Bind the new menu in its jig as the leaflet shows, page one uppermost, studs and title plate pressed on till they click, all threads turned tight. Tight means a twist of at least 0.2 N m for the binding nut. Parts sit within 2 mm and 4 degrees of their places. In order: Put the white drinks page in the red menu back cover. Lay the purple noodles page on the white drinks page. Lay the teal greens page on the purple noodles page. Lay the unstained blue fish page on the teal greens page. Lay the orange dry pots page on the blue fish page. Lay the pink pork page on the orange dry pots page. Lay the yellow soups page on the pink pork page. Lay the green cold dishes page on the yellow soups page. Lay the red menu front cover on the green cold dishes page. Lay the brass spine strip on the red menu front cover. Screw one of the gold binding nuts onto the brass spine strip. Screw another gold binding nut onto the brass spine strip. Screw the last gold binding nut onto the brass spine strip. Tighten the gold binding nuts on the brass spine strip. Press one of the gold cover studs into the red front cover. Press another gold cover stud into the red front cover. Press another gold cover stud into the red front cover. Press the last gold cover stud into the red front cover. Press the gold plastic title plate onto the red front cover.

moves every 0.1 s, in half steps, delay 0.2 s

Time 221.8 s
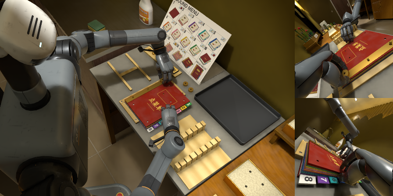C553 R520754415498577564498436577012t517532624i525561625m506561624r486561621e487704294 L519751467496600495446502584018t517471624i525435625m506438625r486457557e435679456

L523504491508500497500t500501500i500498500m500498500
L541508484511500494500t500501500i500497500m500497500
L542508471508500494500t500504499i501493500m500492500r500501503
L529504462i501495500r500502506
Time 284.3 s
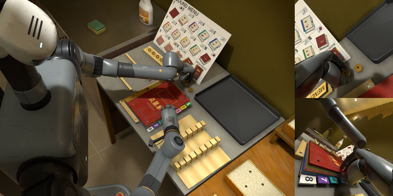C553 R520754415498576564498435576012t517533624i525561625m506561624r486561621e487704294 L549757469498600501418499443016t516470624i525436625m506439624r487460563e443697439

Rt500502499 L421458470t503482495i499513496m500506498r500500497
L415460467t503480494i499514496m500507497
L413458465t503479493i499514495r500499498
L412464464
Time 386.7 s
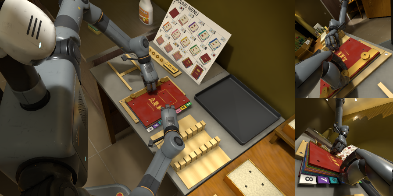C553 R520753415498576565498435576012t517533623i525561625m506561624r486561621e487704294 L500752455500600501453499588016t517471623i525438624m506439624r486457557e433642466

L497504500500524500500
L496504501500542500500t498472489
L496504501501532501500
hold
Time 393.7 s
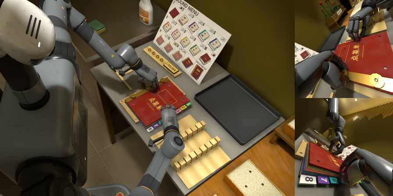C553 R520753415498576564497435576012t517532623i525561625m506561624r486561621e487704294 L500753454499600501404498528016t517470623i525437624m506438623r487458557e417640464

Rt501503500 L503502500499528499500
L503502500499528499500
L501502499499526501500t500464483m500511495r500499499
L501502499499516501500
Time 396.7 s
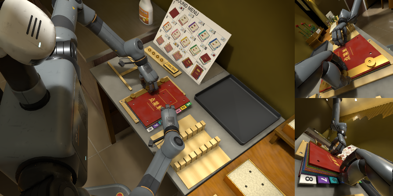C553 R520753415498576565498435576012t517533623i525561625m506561624r486561621e487704294 L500753454499600501430499571021t521474623i525437623m506435623r486457556e427642466

L490480493500478500500t498507501i501490501m500494502r500501505
L483492489500466500500t498505501i501494501r500501505
R499500501t500502500 L482498487500460500500m500499501r500501505
L482502487500458500500m500499500r500501505
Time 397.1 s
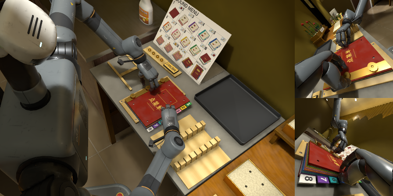C553 R520754415498576565498435576012t518533623i525561625m506561624r486561621e487704294 L500748454499600501422499563035t518479623i526427624m506428624r487458560e426635465

L479502487501458501500r500501505
L474502483501448501500
L469500480500434500500
L464498482500424500500e358602436
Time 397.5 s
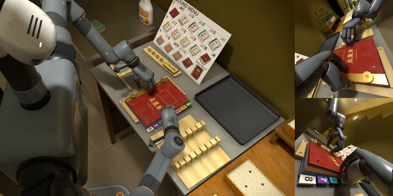C553 R520753415498576565498435576012t517532624i525561625m506561624r486561621e487704294 L495748450498600501406498535036t517480623i526427625m506427624r487460566e418633464

L464498479501422499500e366620411
L467500476501422499500
L470500476500420500500
L474500478500430500500
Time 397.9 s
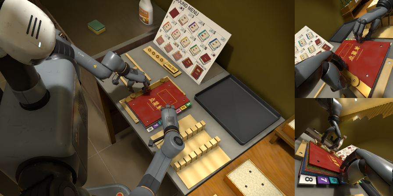C553 R520753415498576564497436576012t517532624i525561625m506561624r486561621e487704294 L488748446498600500402499480036t517480623i526427625m506427624r487460567e390652451

L483502480501448501500e478564431
L493502487500470500500e494536463
L500502494500488500500e500516486
hold
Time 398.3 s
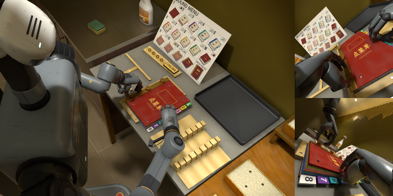C553 R520753415498576565497435576012t517532624i525561625m506561624r486561621e487704294 L482747442498600500422498438036t517480623i526427625m506427624r487460567e378671431

hold
L501502499
L501512499501500499500
L501522499
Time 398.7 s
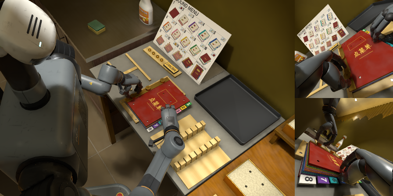C553 R520753415498576564498435576012t517532624i525561625m506561624r486561621e487703294 L483747442498600500423498436036t517480623i526427625m506427624r487460567e378673429

L500522500
L500516500
hold
Rt501502499 Lt500499500i500499500
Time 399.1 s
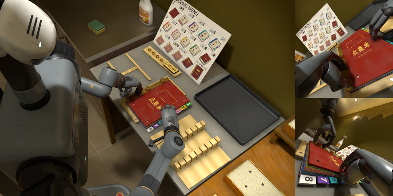C553 R520753415498576564498435576012t517532624i525561625m506561624r486561621e486704294 L483751442499600501423499436036t517480623i526427625m506427624r487460567e379676428

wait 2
Lt500497500i500502500m500502500
Lt500492500i499508500m500508500
Lt500488500i499511500m500511500
Lt500488500i499510500m500510500
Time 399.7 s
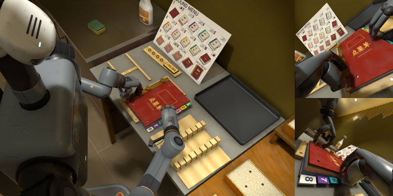C553 R520753415498576565498435576012t517532623i525561625m506561624r486561621e486704294 L483751442499600501423499436035t517479624i526428625m506428624r487460567e379676428

L499506501t502485496i500506498m500506498r500500499
Lt504471489i499511495m500511494r500500497
Lt505462482i499517493m500516491
Lr500500497
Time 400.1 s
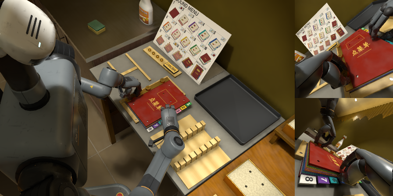C553 R520753415498576565498435576012t517532623i525561625m506561624r486561621e486704294 L483751441499600500423499436020t516473624i525437625m506437625r487460567e379676428

Lt505463483i498519493m500518492r500500497
Lm500519491r500500497
Lr500500497
Rt501503500 Lt505465484i499517494m500517492r500500497
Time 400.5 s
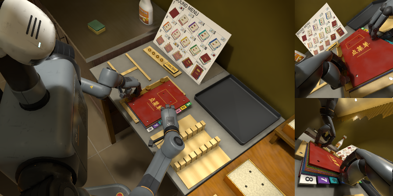C553 R520753415498576565498435576012t517532623i525561625m506561624r486561621e486704294 L483751441499600500423499436017t517470623i525437624m506437624r487459562e379676427

hold
Lt504465485r500499498
Rt501502500 Lt504467486i499515494m500516493r500499498
hold
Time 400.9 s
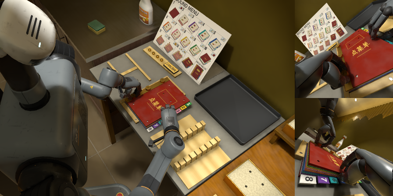C553 R520753415498576565498435576012t517533624i525561625m506561624r486561621e486704294 L483751441499600501423499436016t517470623i525438624m506437624r487459559e379676427

Lt504469487i499514495r500499499
Lt504468487
hold
L500504503500504500500
L499504504501538501500e503454545
L499504504501568501500
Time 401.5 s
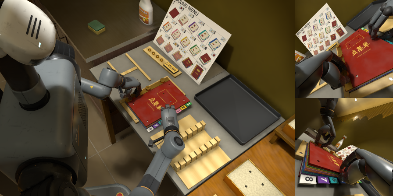C553 R520753415498576565498435576012t517533624i525561625m506561624r486561621e486704294 L483751441499600501423499436016t517470623i525438624m506437624r487458557e379676427

L499504504500552500500
hold
Lt500469487m500515493r500499500
hold
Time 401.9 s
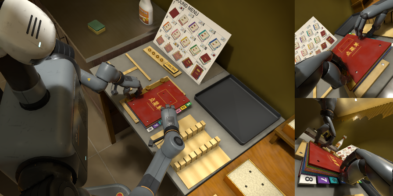C553 R520753415498576564498435576012t517533624i525561625m506561624r486561621e486704294 L483752441498600501406499465016t519470623i525438624m506438624r486458557e381664438

Rt501501499
hold
L500504503500508500500
L499504504500540500500
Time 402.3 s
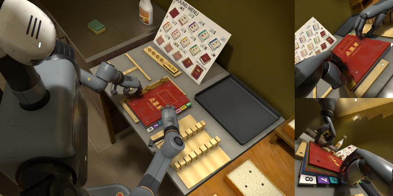C553 R520753415498576565498435576012t517532624i525561625m506561624r486561621e487704294 L483752441498600501406499465016t519470623i525438624m506438624r486457557e381664438

L499504504500568500500t499469487
L500504503500552500500
Rt502502500
hold
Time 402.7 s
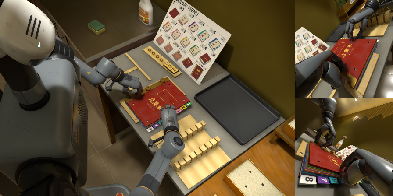C553 R520753415498576565498435576012t517532623i525561625m506561624r486561621e486704294 L482752441498600501400498495016t519470623i525438624m506438624r486457557e386654447

hold
L501502504500502500500
hold
hold
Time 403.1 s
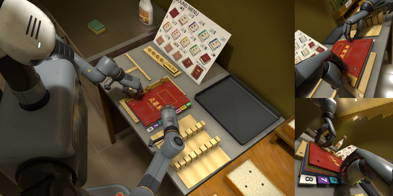C553 R520753415498576565498435576012t517532624i525561625m506561624r486561621e487704294 L482752441498600501400498498016t518470623i525438624m506437624r486457557e388651450

L499504504501540499500t498469487
Rt501502500 L499502504500572500500
L500502506501554501500
L500502506500522500500
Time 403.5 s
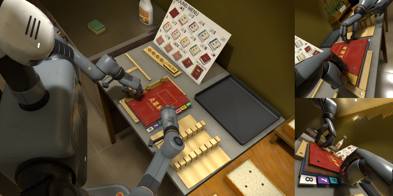C553 R520753415498576565497435576012t517532624i525561625m506561624r486561621e487704294 L482752441499600501402499518016t517470623i525438624m506437624r486457557e391647453

L501502504500506500500
hold
Rt500502499
hold
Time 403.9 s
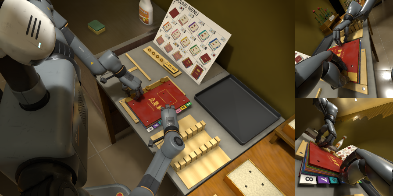C553 R520753415498576565498435576012t517532624i525561625m506561624r486561621e487704294 L482752441498600501406498533016t517470623i525438624m506437624r486457557e401639458

L501502504500508500500
L501502504500540500500
L500502503500568500500
L500502506500552500500
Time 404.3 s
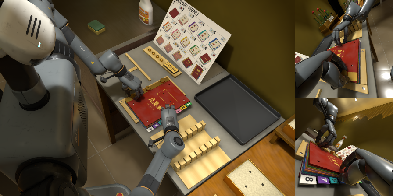C553 R520753415498576565497435576012t516532623i525561625m506561624r486561621e487704294 L482752441498600501408498538016t517470623i525438624m506437624r486457557e402639459

L503500506500522500500
hold
Rt501503500 Lt497468486m500517492
hold
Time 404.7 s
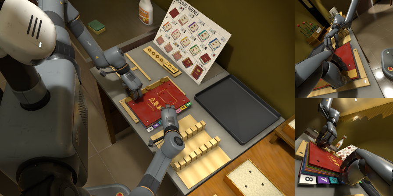C553 R520753415498576565498435576012t517532623i525561625m506561624r486561621e486704294 L481752441499600501423498563015t518470623i525439624m506437624r486457557e415632463

Rt502503500
L503502503501506501500
L503502503500524500500t496469486
L501502504500540500500
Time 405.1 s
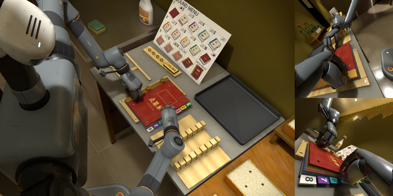C553 R520753415498576565498435576012t517533624i525561625m506561624r486561621e487704294 L481752441499600501423498563015t518470623i525439624m506437624r486457557e415632463

L503500506500530500500t495468486m500516493
L501500504500514500500m500517492
Rt501502499
Lm500520491
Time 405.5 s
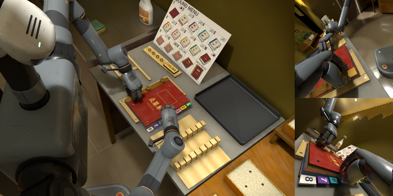C553 R520753415498576564498435576012t517533624i525561625m506561624r486561621e487704294 L481752441499600501436498576015t519470623i525440623m506436624r486457557e421631464

L510500510i500507497m500521490
Lt497471487i500504498
R503502503 Lt497478492i500503499m500516493
Lt499492498i500501500m500506498
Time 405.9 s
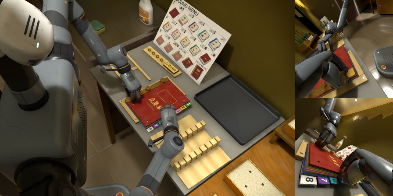C553 R520753415498576565497435576012t516532623i525561625m506561624r486561621e486704294 L480752440499600501437499577011t516468622i524445622m506435625r486457557e421631464

Lt500501500i500500501m500499500
Lt500501500i500499500
Lt499501499i500499499m500499500
Lt498501499i500499499m500498500
L506500506501496499500t499504500i500496500m500495500r500501501
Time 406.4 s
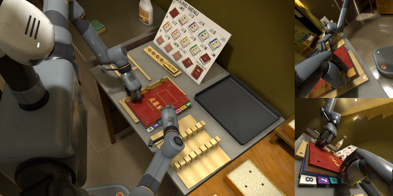C553 R520753415498576565497435576012t517532623i525561625m506561624r486561621e487704294 L480752441499600501437499578016t517470623i524443623m506433625r486457557e421631464

L506500503501472499500t500508500i501489501m500493500r500501505
L504500501500444500500t500508501i501488501m500496500r500501505
R499500501 L499502501499428501500t500504501i501490501r500501505
L497500503501422501500i500497501r500501505
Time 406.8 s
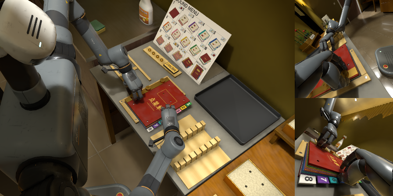C553 R520753415498576565498435576012t517533623i525561625m506561624r486561621e487704294 L482752441499600501431499572028t516476623i525435623m506428625r487458558e420631464

L499500504503418500500t501499500r500501504
L500502503501416499500r500501503
L501502504501438499500m500503499
L499504510501470501500m500506498
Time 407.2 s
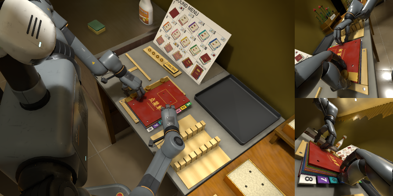C553 R520753415498576564498435576012t517533623i525561625m506561624r486561621e487704294 L482752441498600501403498524038t516480624i526426625m506424625r487459565e396643456

Rt500502500 L499504513t504496500i500502500m500505498
Lt505489499i500505499m500508498r500500499
Rt500501501 Lt506482497i499508498m500511497r500500497
Lt506476495i499509498m500514496
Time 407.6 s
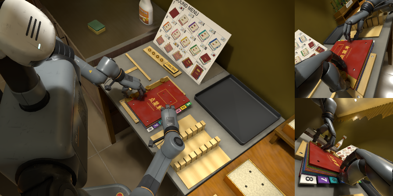C553 R520753415498576565498435576011t517534623i525561625m506561624r486561621e486704294 L483752440498600500400498498043t512484624i526427625m506420626r487460566e386655447

Rt501500500 Li500505499r500500497
Rt500500499 Lt506481497m500514497r500500497
Lt507486497i500498500m500512497r500500497
Lt507490499i500496501m500511498r500500497
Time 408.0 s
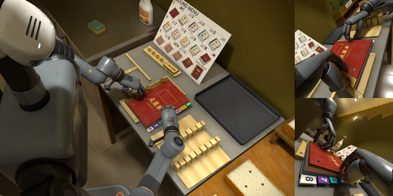C553 R520753415498576565498435576011t517534624i525561625m506561624r486561621e486704294 L483752440498600500400498498035t511479623i525437623m506418626r487460563e386654447

Rt500499500 Lt507493499i500495501m500509498r500500497
Lt507495500i500496501m500508498r500499498
Lt507497500i500497501
Lt506498500i500498500m500507498r500499501
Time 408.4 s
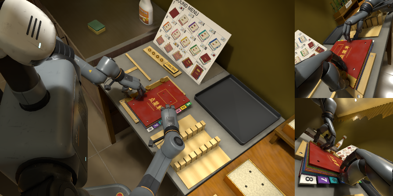C553 R520753415498576565498435576011t517533623i525561625m506561624r486561621e486704294 L483752440499600500400499499036t510479623i525433624m506418626r487460559e386654447

Lt507487498i500503499m500512497r500500502
Lt508473493i499511497m500518495
Rt501500501 L497504514503494500500t510460485i499517495m500525492r500499499
Lr500499498
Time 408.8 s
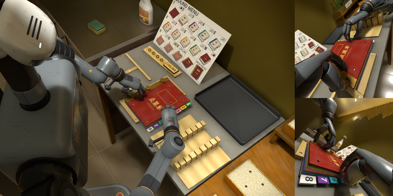C553 R520753415498576565498435576012t517532623i525561625m506561624r486561621e486704294 L483752440498600500400498498038t511479623i526431624m506419625r487459559e386654447

Lt512465486i500506498r500499498
L499502513r500499498
hold
Rt500501499
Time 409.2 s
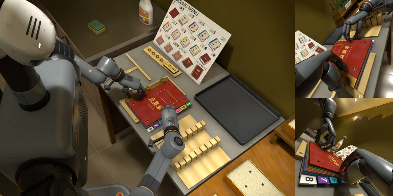C553 R520753415498576565498435576012t517532624i525561625m506561624r486561621e486704294 L483752440499600500400499499026t507473622i525442621m506419625r487458558e386654447

hold
Lt510469488
hold
hold
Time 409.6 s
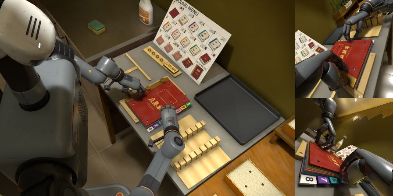C553 R520753415498576565498435576012t517532624i525561625m506561624r486561621e486704294 L482752440499600500400499499025t510471621i525442621m506418626r486457557e385655447

L500502511503528503500
L499502510503558503500
Rt501501500 L503502508501542501500t508471487i499508497
R503502503 L504502507501514501500t506466486i499516495m500523493
hold
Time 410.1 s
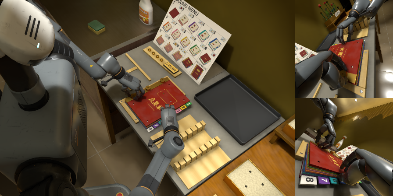C553 R520753415498576565497435576012t516532623i525561625m506561624r486561621e486704294 L481752440499600501403498525020t514469622i525439622m506425624r486457557e394645455

L504502507t504466485i499516494m500520493
hold
hold
Lt502482494i499508497m500510497
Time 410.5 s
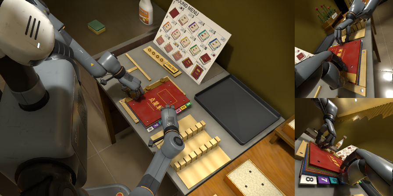C553 R520753415498576565497435576012t517532624i525561625m506561624r486561621e487704294 L481752440498600501404498527018t512469622i525441623m506428625r486457557e397642457

Lt501500500i500500501m500500501
Lt500501500i500499500m500499500
Lt500501500i500498500m500498500
Lt499500499i500498499m500497499
R499500501 L500502503t499501500i500498500m500497500
